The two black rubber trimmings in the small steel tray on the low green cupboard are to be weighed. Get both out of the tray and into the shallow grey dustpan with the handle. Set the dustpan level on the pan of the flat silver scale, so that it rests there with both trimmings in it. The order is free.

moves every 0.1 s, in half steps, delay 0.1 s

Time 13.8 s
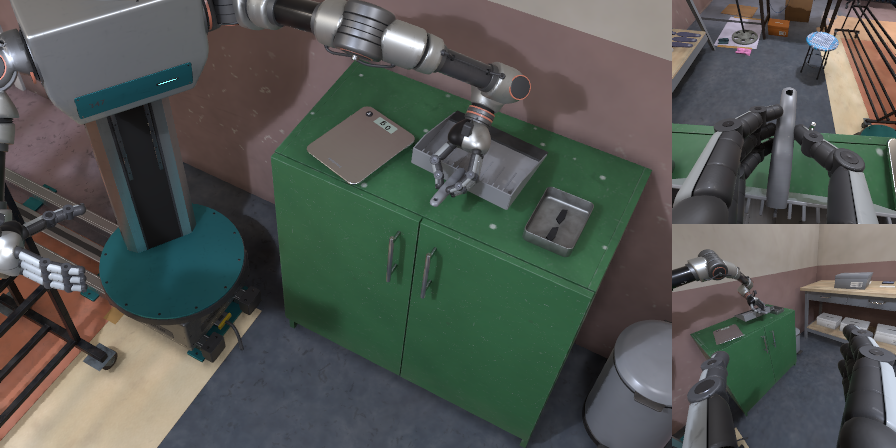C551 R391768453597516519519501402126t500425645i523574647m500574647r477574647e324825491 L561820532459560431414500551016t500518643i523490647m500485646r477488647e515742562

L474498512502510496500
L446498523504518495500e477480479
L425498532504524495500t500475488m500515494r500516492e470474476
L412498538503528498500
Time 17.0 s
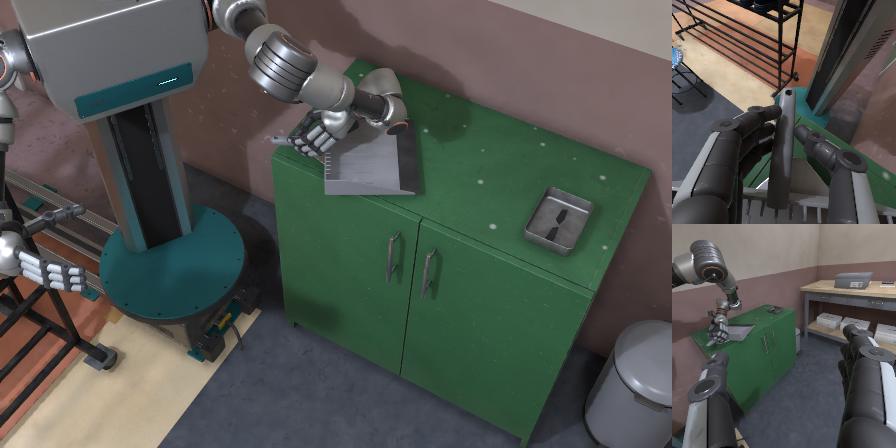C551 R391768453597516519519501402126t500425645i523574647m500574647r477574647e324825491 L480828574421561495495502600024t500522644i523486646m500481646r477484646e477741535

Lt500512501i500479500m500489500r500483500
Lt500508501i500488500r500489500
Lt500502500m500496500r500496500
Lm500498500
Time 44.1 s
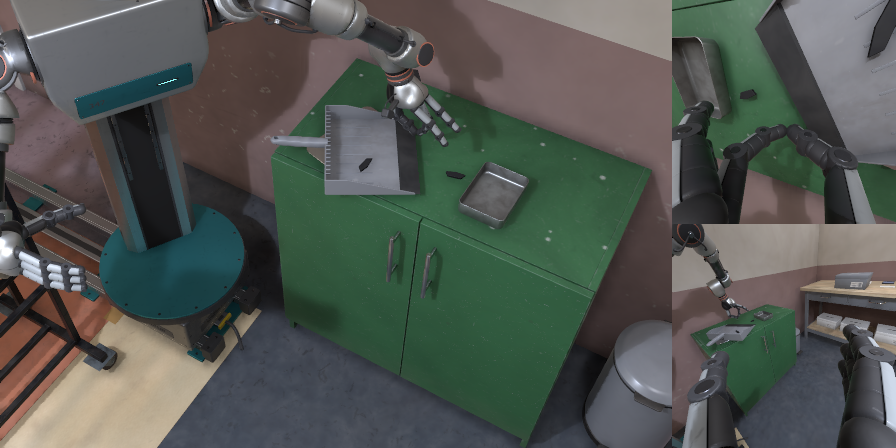C551 R391768453597516519519501402126t500425645i523574647m500574647r477574647e324825491 L543823580531594488423532555000t500513644i523407637m500495646r477404635e479709552

Lt500496500
L500504500t500495500r500497497
Lt500495500m500501500
Lt500499500m500503499
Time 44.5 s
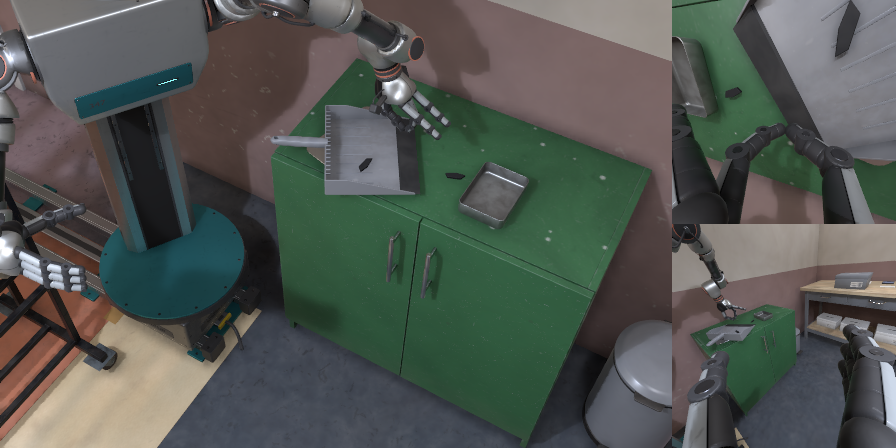C551 R391768453597516519519501402126t500425645i523574647m500574647r477574647e324825491 L541824581529595488422531555000t500510645i523397629m500494647r477400631e479709552

Lt500497498i500502502m500507497
L505500497498490501500t500500499m500504498
L512500492494478506500t500505499i500501501m500495499r500496497
L517498489492464510500t500511500i500499499m500487500
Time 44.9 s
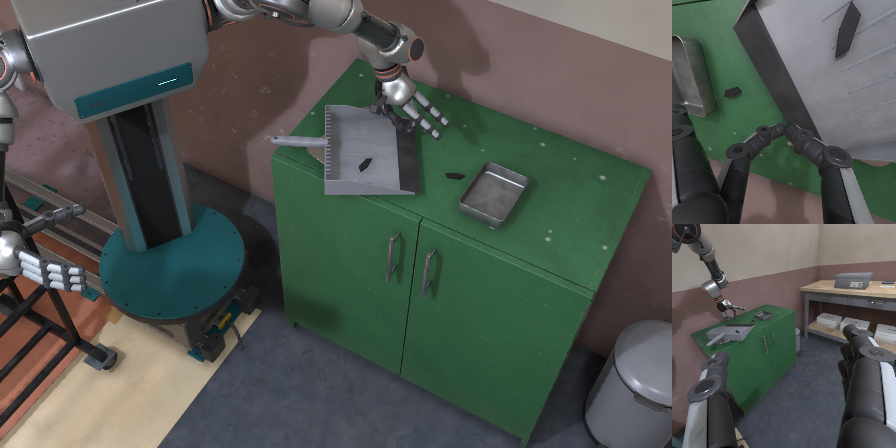C551 R391768453597516519519501402126t500425645i523574647m500574647r477574647e324825491 L542824581529595489419530550000t500510645i523399630m500495647r477401632e479710551

L522498486492452513500t500511500m500486500
L524498482492446513500r500499499
L526498481492444513500
L526498481492444513500i500498498
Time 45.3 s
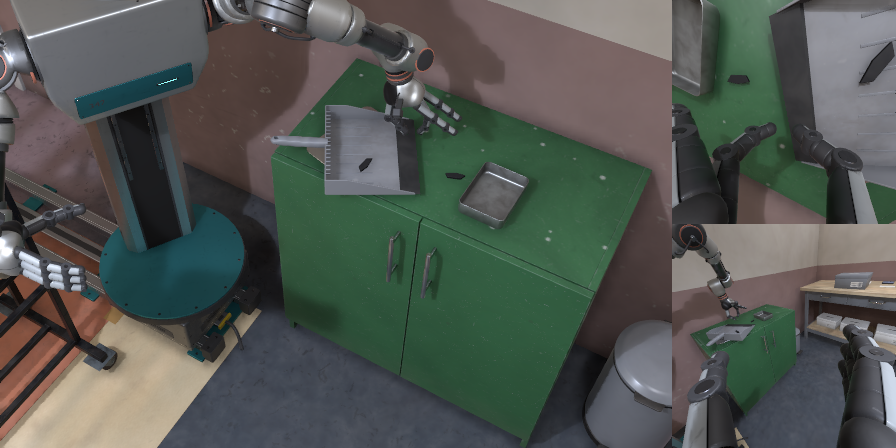C551 R391768453597516519519501402126t500425645i523574647m500574647r477574647e324825491 L546823577523597492404524515021t500520645i523399631m500482647r477397629e478717546

L527498483492444513500m500499500e507530486
L526500481492442510500e507528488
L527498483494442509500e506532487
L526498481497442509500e508534487
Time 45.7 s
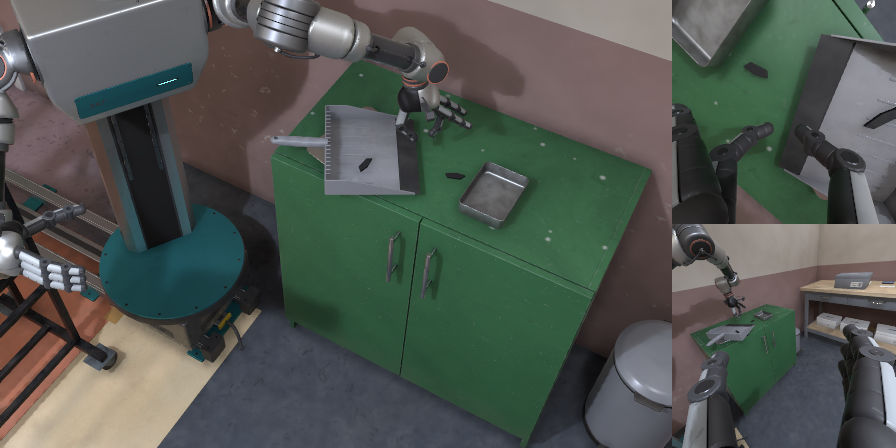C551 R391768453597516519519501402126t500425645i523574647m500574647r477574647e324825491 L552823574517598495405515471023t500521645i523399631m500480647r477397629e480724542

L526500481497442509500
L527502483497442509500
L529504482497442509500
L530508480498442508500
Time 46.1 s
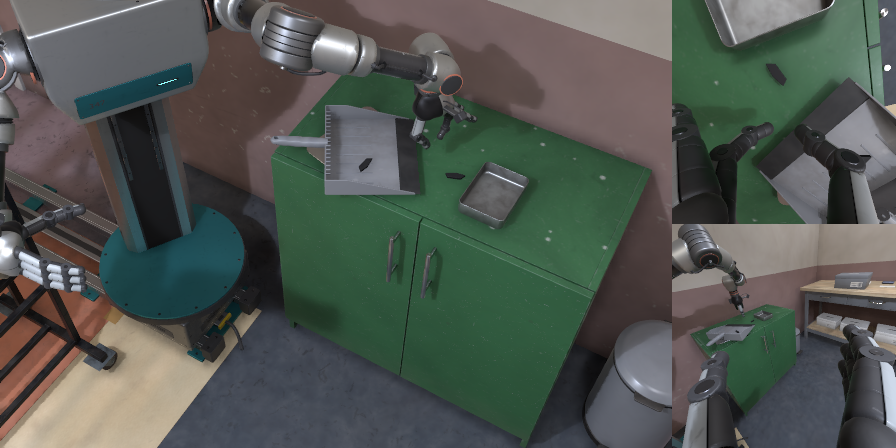C551 R391768453597516519519501402126t500425645i523574647m500574647r477574647e324825491 L558823570510600499427507432023t500521645i523399631m500480647r477397629e483732540

L531510478500442507500e523534499
L533514477502444506500e525534503
L534520478502446506500e528542503
L530522480500456504500e527540504
